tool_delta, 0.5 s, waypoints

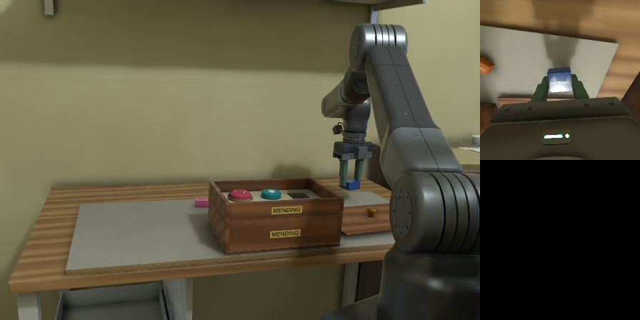R 346 350 1311, 1 100 0, 89 -1 45, 43. Base. Camera 421, 1 22 98, 100 -4 0

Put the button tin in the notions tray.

R419337415496494513490 B500500500
